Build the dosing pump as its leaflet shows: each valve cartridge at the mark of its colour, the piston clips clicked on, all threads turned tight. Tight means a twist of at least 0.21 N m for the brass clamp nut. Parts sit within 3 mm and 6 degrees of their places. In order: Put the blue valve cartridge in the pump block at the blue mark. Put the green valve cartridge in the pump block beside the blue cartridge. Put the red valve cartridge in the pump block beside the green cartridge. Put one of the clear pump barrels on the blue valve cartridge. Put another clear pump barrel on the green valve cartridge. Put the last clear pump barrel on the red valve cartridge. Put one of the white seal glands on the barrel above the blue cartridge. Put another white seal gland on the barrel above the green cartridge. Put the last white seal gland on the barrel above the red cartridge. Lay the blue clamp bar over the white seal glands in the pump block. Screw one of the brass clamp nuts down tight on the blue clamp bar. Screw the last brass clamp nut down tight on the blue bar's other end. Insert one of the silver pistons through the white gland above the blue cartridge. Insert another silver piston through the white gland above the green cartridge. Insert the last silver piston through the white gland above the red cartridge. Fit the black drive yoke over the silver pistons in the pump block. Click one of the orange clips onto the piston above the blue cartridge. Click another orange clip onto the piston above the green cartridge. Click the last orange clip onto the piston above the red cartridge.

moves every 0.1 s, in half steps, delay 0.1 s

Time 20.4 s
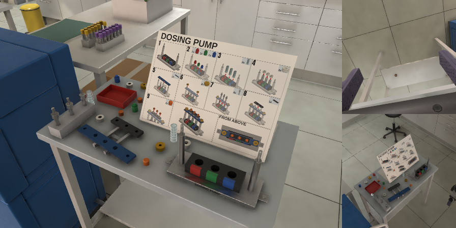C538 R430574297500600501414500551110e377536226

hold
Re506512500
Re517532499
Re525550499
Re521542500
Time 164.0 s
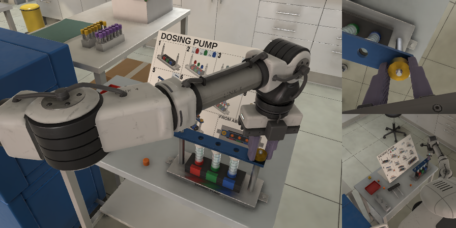C538 R547613357500600500599500517027e465558319

R497500501501388504500
R498498499499388502500
R500500500501390503500e500502500
R500500500501390503500
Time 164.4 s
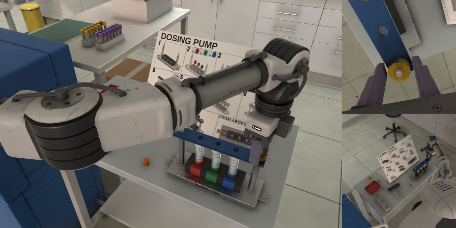C538 R547612358500600500549500587037e465559318

R500500500501390503500
R500502500499390502500e500500500
R500500500499390502500
R500498500501390503500
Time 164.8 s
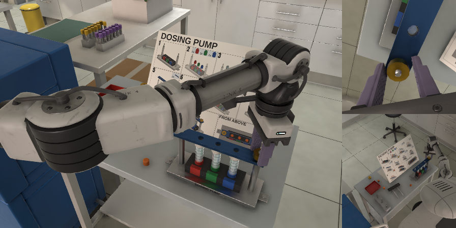C538 R547613357500600500474500596037e465559319

R500500500501390503500e500502500
R500500500502390501500
R500500500502390501500
R500500500501390503500e500500500
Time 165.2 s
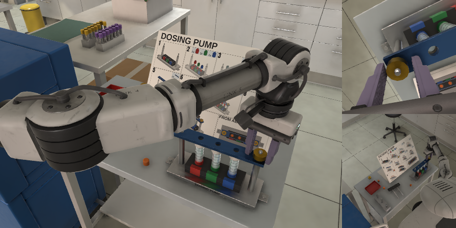C538 R547612358500600500413500550037e465560318

R500500500499388502500
R500500500500388500500
R500500500502390501500e501502498
R500500500501396503483
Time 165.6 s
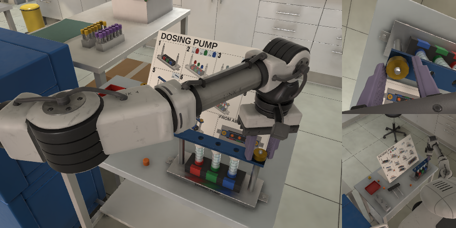C538 R547612358500600500402500483037e465560319

R500500500499428502500
R500500500500464500500
R500500500500488500500
hold
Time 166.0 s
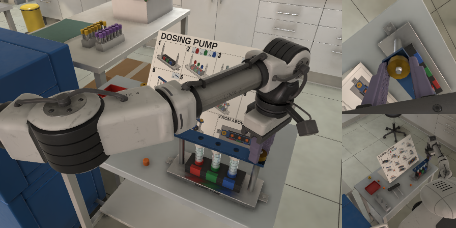C538 R547612358500600500424500435029e465560319

hold
hold
hold
R500500500500532500500e500494500
R500500500500564500500
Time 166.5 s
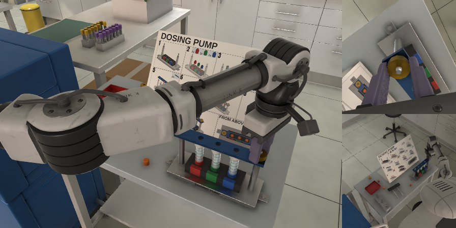C538 R547612358500600500424500435029e465561319

R498500499498580499500
R498500499498582499500
R498500499498582499500e499496497
R498500499500582500500
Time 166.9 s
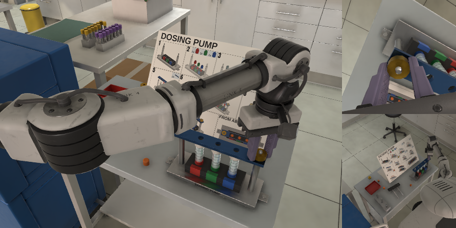C538 R547612358500600500401500486029e465560319

R496500499500576500500
R496500499498570499500
R496500499498566499500e497494497
R496500501500564500500
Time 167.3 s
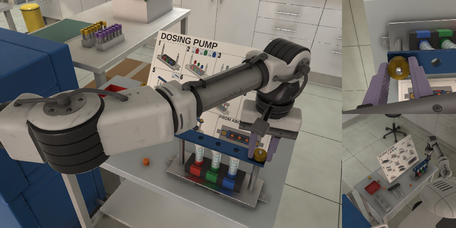C538 R547612357500600500408500538028e465560319

R496500501500564500500
R496500501500566500500
R496500501498566499500
R496500501498564499500e502494501
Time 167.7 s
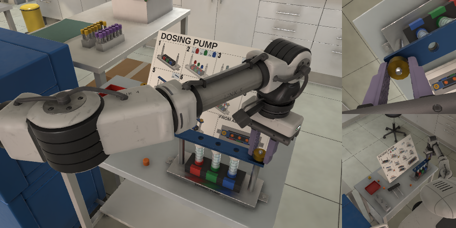C538 R547613357500600500435500576028e465560319

R496500501498564499500
R496500501498566499500
R496500501500566500500
R496500501500564500500e499494497
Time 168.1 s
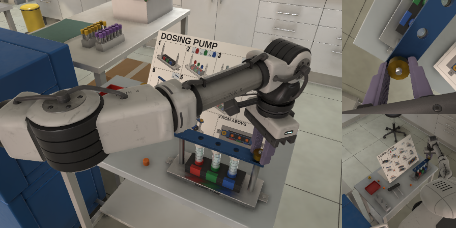C538 R547613357500600500476500597028e465559319

R495500503498564499500
R495500503498566499500
R495500503500566500500
R495500503500564500500
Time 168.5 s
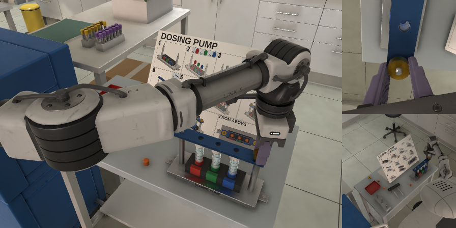C538 R547613357500600500522500598028e465559319

R495500503500564500500e502496501
R495500503500564500500
R495500503500566500500
R495500503500564500500
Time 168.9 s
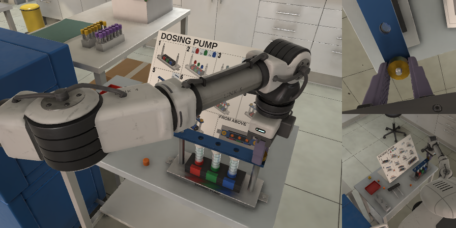C538 R547613357500600500563499578028e465559319

R500500500500500500500
hold
hold
hold
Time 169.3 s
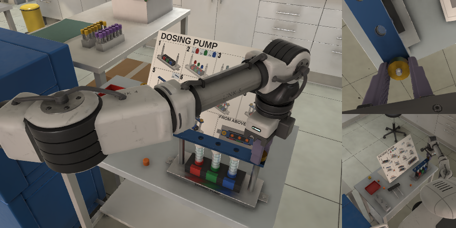C538 R547613357501600500568499573028e465560318

hold
R500498500500500500500
R500496500500514500500
R500494500500526500500
R500494500500524500500
hold
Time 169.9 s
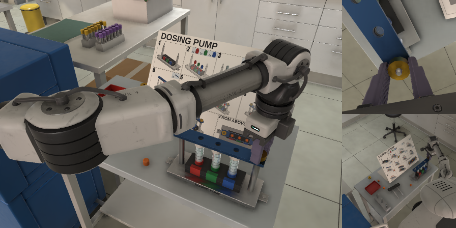C538 R547613357500600501575499566028e465560318

hold
R500500500500500500500
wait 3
R500500500500500500511
R500498500
R500496500500502500500
R500496500500504500500
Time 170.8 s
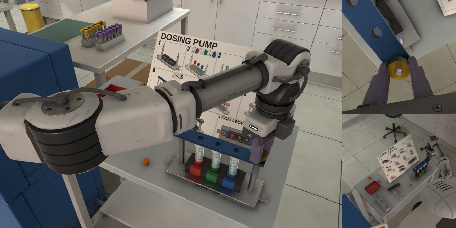C538 R547613357500600501576499565028e465560318

hold
hold
R500500500
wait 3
R500484500
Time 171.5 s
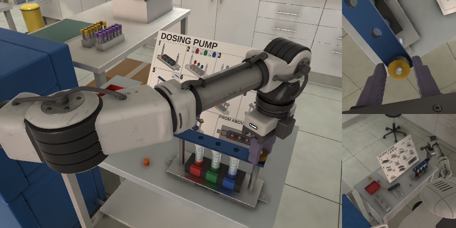C538 R547612357500600501577499564039e465560318

R497466501497498501507
R487454515497492501500
R472454531500484500500
R447464549500474500500e489478474
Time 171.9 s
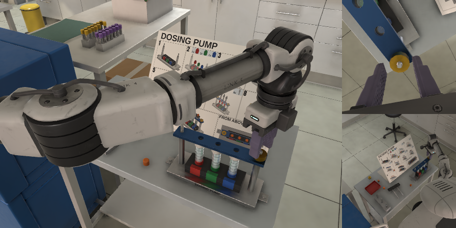C538 R545605359500600500575500567045e465556318

R429476560500466500500e490482470
R421488568499462502500e489490474
R421494566501460503500e493496481
R424500564501460503500e496498486
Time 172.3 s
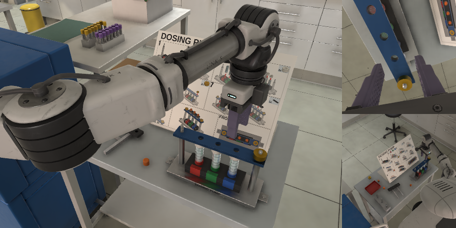C538 R533601369501600499560500580046e463553314

R424502562501460503500e498502493
R427502561502460501500e502502501
R429504560500460500500e501504503
R433506561499462502500e503502509
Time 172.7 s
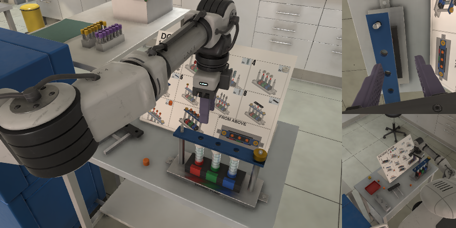C538 R516601384501600500531500595046e462553312

R433506561501462503500e507502517
R436508560501460503500e507504519
R438508558500460500500e509506524
R439510561500460500500e511506533
